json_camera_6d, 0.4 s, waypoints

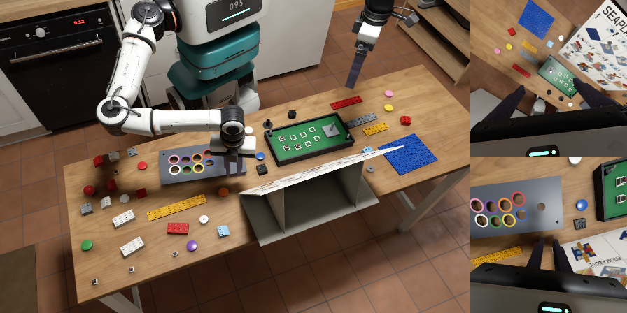R -5 48 1133, 1 55 83, 100 6 -5, 23. L 357 -259 1039, 1 56 83, -43 75 -50, 128. Base. Camera 1046, -1 -55 -83
{"right": {"position": [-0.005, 0.048, 1.133], "rotation": [0.081, -0.831, 0.550, 0.997, 0.062, -0.053], "gripper": 0.023}, "left": {"position": [0.357, -0.259, 1.039], "rotation": [0.905, 0.351, -0.240, -0.425, 0.754, -0.501], "gripper": 0.128}, "base": [0.000, 0.000, 0.000]}

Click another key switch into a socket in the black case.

{"right": {"position": [-0.111, 0.147, 1.071], "rotation": [0.362, -0.777, 0.515, 0.932, 0.300, -0.202], "gripper": 0.023}, "left": {"position": [0.357, -0.259, 1.039], "rotation": [0.905, 0.350, -0.241, -0.425, 0.754, -0.500], "gripper": 0.128}, "base": [0.000, 0.000, 0.000]}
